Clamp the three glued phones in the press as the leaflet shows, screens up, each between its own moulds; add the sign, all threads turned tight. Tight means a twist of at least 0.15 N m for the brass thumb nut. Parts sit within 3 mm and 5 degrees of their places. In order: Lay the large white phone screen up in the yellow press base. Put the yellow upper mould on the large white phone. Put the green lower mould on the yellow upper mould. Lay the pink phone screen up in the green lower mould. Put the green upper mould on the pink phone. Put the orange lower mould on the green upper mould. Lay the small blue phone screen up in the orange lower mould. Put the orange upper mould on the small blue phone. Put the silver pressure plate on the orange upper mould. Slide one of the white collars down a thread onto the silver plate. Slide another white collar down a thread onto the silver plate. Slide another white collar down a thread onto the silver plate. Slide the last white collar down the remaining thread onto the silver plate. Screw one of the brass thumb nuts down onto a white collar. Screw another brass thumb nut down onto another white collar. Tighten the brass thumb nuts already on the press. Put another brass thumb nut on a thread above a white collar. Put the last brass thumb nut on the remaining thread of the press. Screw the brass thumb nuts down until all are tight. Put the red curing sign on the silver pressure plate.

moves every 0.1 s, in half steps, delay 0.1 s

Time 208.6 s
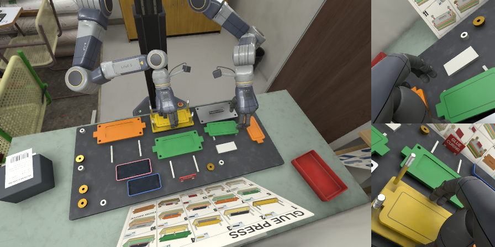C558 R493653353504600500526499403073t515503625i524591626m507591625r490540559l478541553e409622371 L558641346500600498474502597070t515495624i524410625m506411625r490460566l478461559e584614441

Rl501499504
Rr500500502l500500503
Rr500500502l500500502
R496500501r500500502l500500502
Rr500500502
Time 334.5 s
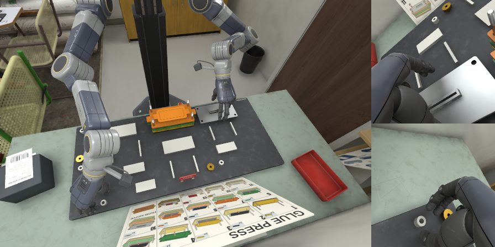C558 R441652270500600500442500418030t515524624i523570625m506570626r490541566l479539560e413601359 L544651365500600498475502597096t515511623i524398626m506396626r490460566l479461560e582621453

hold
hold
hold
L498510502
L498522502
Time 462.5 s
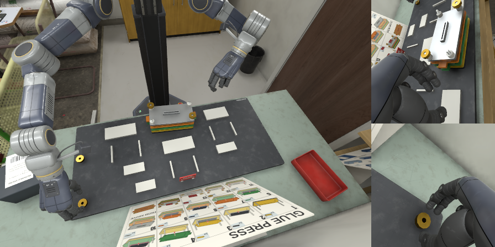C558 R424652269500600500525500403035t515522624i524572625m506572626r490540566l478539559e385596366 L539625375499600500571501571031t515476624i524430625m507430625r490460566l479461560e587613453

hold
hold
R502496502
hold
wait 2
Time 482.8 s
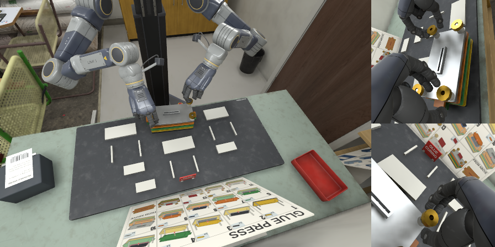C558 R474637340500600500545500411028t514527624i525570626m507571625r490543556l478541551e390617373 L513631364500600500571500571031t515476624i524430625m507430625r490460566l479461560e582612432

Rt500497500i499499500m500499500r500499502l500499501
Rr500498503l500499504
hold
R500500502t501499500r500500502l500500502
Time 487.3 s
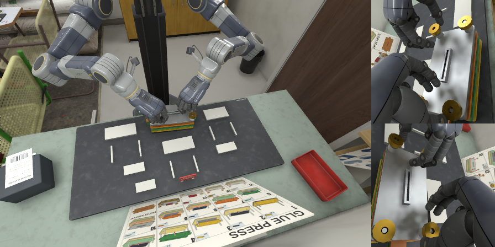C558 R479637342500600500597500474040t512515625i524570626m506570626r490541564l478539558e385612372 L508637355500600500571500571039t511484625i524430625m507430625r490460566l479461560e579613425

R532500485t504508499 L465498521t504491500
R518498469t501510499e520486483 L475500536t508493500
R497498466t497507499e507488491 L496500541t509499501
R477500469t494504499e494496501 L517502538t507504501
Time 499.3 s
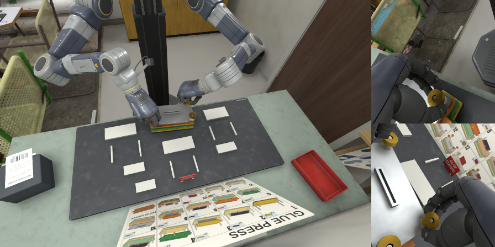C558 R475639339500600500571500429018t514529624i524562625m506562625r490543556l478542551e384614374 L511639363500600500593500463017t517472624i524439625m505439625r490457556l478458551e573607412

R502498502500506500500
R503498504500536500500
R503498504500562500500e537500479
R502498502500548500500
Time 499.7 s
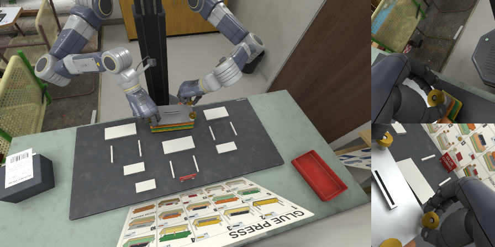C558 R475639339500600500562500421018t514529624i525562625m506562625r490543556l478542551e386615374 L511639363500600500593500463017t516472624i524440625m505438625r490457556l478458551e573607412

hold
Rt510531488
hold
R502498502500506500500
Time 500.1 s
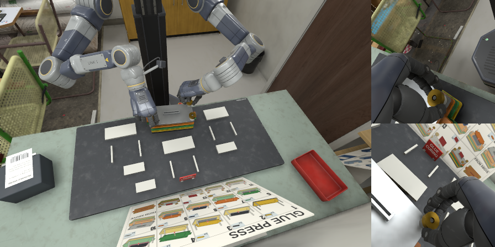C558 R475639340500600500544500410018t514529624i525562625m506562625r490543556l478542551e389615372 L511639363500600500593500463017t516472624i524440625m505438625r490457556l478458551e573607412

R503498504500538500500
R503498504500564500500 Lt493474489m501513494
R502498502500548500500
hold
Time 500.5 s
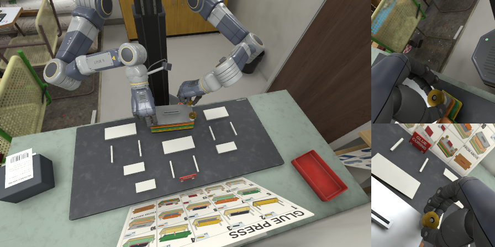C558 R475639340500600500520500402018t514529624i525563625m506562625r490543556l478542551e396615369 L511639363500600500593500463018t516472624i524440625m506438625r490457556l478458551e573607412

R502496502498504500500 Lt493474490m499512495
hold
R502498502
R502498502500506500500
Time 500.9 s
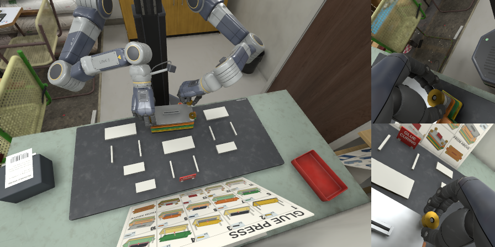C558 R475639340500600500512500401018t514529624i525562625m506562625r490543556l478542551e398615369 L511639363500600500593500463018t515472624i525440625m508438626r490457556l478458551e573607412

R502498502502536500500e537494487
R502498502500564500500t510531487i496483493
R502498502498548500500
R502498502500518500500
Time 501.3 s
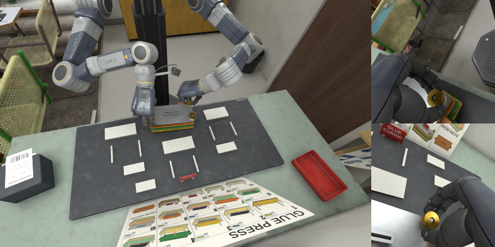C558 R475639340500600500487500401018t514529624i524563625m506562625r490543556l478542551e405615367 L511639363500600500593500463018t514472624i525440625m508438626r490457556l478458551e573607413

Lt496474490m498513494
hold
Rt507523492i498486495m500490496 Lt496480493i497511496m499510496
R502498502t503508498i499495499m500497499 Lt498493498i499504499m501503499
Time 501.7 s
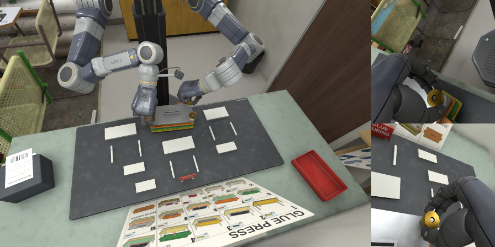C558 R475639340500600500479500402018t515530624i523563625m506563625r490543556l478542551e407615366 L511639363500600500593500463018t514472624i525440625m506438625r490457556l478458551e573607413

Rt500499500i500501500m500501500 L497500496t500501500i500499500m501499500
Rt500498500i500502500m500502500 Lt500502500i500498500m501498500
Rt501497500i500503500m500503500 Lt499503500i500497500m500497500
Rt501496500i500504500m500503500 Lt499504500i500497500m500496500
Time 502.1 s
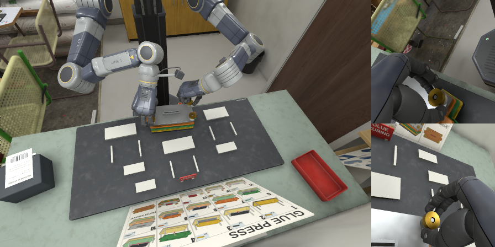C558 R475639340500600500479500402023t514527624i523566626m506565625r490543556l478542551e407615366 L511639363500600500593500463023t515474624i525437626m508435626r490457556l478458551e573607412

Rt501494500i500505500m500507500r500500503l501498502 Lt499506500i500492500m499493500r500502504l500502504
Rt500496500m500505500r500499504l501497504 L500498502t500502500i499491499r500501504l500501503
Rm501503500r500498507l500499504 Li499495500m499497500r500502507l501502506
Rr500499504l500499503 Li499499500
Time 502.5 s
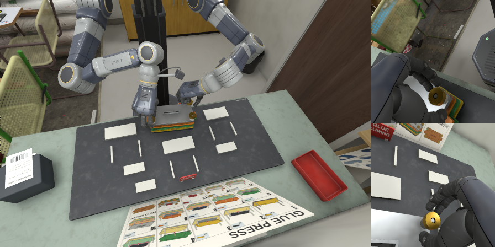C558 R475639340500600500479500402034t515522624i523571626m506572625r490542559l479540554e408615366 L511639363500600500593500463035t514479624i524428625m507429626r490459559l478460554e573607412

Rr500501503 Lr500500503l500500503
Rr500500502l500500502 Li500501500r500500502l500500502
Rr500500502l500500502 Lr500500502
hold
Rr500499501l501500502 Lr500500501l500500501
Rr500499501 L499500504r500500501
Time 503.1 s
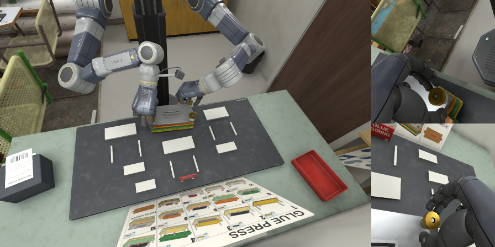C558 R475639340500600500479500402035t515522624i523571626m507572625r490541565l478539558e408615366 L511639363500600500593500463034t515478624i524429625m506428626r490460565l478461559e573607412

R498500502500494500500r500499501 L499500504500494500500
R498500502500458500500e456496506 L499498504500456500500e521512531
R500500502500418500500 L498498502500416500500
R499498504500402500500e405496529 L499498504500398500500
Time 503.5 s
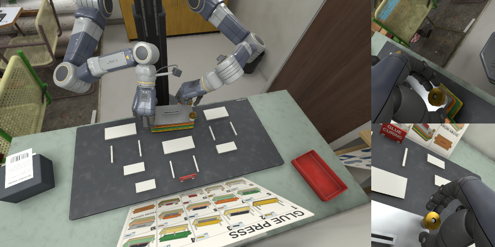C558 R475639340499600501501501400035t515522624i523571626m507572625r490540566l479540559e404615367 L511639363500600500599500485034t515478624i524429625m506428626r490460566l478461559e575608415

R499498504500398498500 L498498502500396500500
R498498502500400498500 L498498502500398500500
R498498500500402498500e445488524 L498500502500400500500
R498498500500402498500 L500500502500400500500
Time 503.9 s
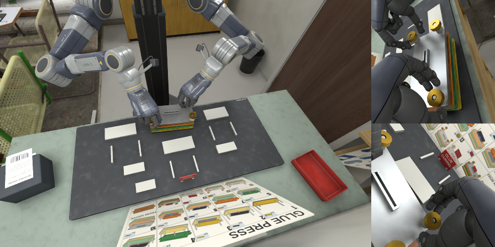C558 R475639340499600500570501429035t515522624i523571626m507572625r490540566l479540559e386614373 L511639363501600500580499560034t515478624i524429625m506428626r490460566l478461559e580614430

R498498498500404498500 L500498500498400500500
R500498500500402498500 L498498500498398500500
R500498500502402498500 L498498502500398500500
R500498500502434498500 L500498500500430500500e471504452
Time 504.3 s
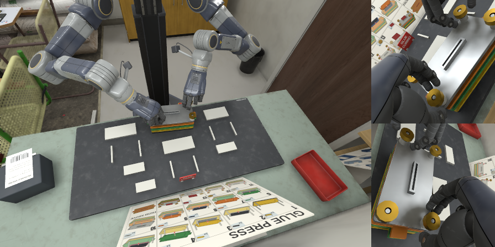C558 R475639340499600500600501495035t515522624i523571626m507572625r490540566l479540559e383610373 L511639363500600500517500599034t515478624i524429625m506428626r490460566l478461559e578618430

R500498502500474498500 L500500500500472500500
R501496504
hold
hold
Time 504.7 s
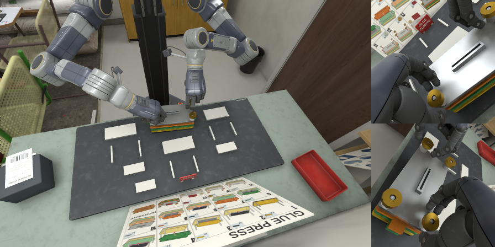C558 R475639340500600500599500516035t515522624i523571626m507572625r490540566l479540559e386609370 L511639363499600500494500600034t515478624i524429625m506428626r490460566l478461559e574618424

hold
R500502500
R500502500 L500498502
hold
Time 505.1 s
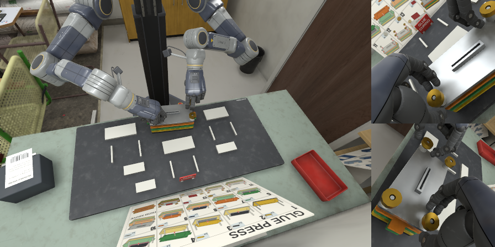C558 R475639340500600500599500515035t515522624i523571626m507572625r490540566l479540559e386609370 L511639363500600500495500600034t515478624i524429625m506428626r490460566l478461559e574618424

hold
R498498502t500503500i500496500m500497500 Lt500499501i500502500m500503500
Rt500505500i500494500m500495500 L500498500t500496501i500505500m500506500
Rt500505500i500494500m500495500 Lt500496500
R500498500t500505500i500494500m500494500 Lt500494500i500505500m500506500
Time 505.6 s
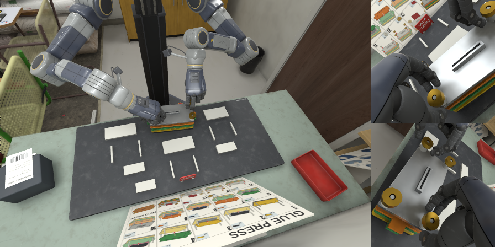C558 R475639340500600500599500515029t515524624i523568626m507569626r490540566l479540559e386609370 L511639363500600500495500600031t515477625i524431625m506431626r490460566l478461559e574618424

Rt500504500i500494500m500494500 Lt500494500i500505500m500506500
R500498502t500499500i500498500m500494500 Lt501500500i500505500m500506500
Rt500506499i500496499m500497499 Lt500501499i500505500m500501499
R498498502500504500500t501518495i499491497m499493497r500501498l500500499 L500500502500508500500t501491498i499503499m500505498
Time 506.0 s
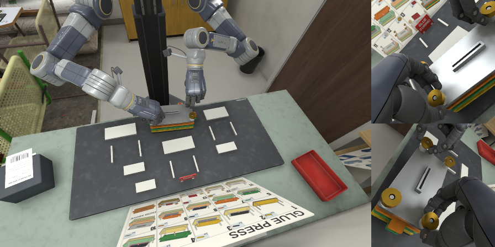C558 R475639339500600500599500515022t515526625i524563626m507563626r490540566l479540559e386609370 L511638363500600500495500600022t515474625i524436626m507437627r490460566l478461559e574618423

R498498502500530500500t502524492i498488496m499491495r500500497l500500497 L498500502500544500500t501478494i499507497m499509496r500500497l501500498
R500498502500552500500t502522493r500500497e476504515 L498500502500578500500t502475493i498508497m499511496
R500496502500540498500t503522493i498487496m500490496r500500497l501501498 L500498502498560500500i499508497r500500497l501499497
R502496500500516498500t506523493m500489496r500500497l501501498 L500498500498524500500t498478493r500500497
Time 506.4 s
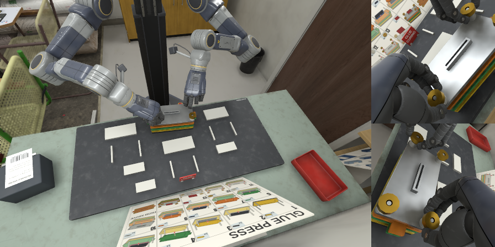C558 R475639340500600500600500495018t512529624i524562626m506563625r490540563l479540557e383610372 L511639363500600501526499597018t518472624i524438625m505438626r490460564l479461558e578617429

Rt508526491i497486495m500487495r500500497l501501498 Lt496478492i499510497m500512495r500500497l501500498
R500496500t509529489i496485494m499486493r500500497l500500498 L500498500t496475491i498510497m500513494r500500497l500500498
R500496500498502500500t509530488m499486493r500501497l500500498 Lt496470488i498512496m500514493r500500497l500500498
R500496500498516500500l500500498 L500498500500514500500l500500498
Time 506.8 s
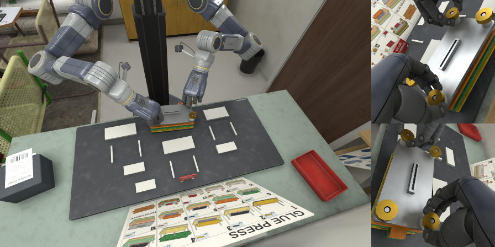C558 R475639340500600501599500488017t511529624i525561626m506562625r490540560l479541554e383610373 L511639363500600500536500593017t519471625i524439625m506438626r490460561l479460555e579617431

R500496500500532500500i496484494r500501498l500501498 L500498500500528500500r500499497l500499498e511490509
R500496500500540500500 L500498500498534500500t495471488i498511496l500499498
R500496500500540500500 L502498500498534500500
R500496500500526498500t510530488r499501499 L502498500500524500500
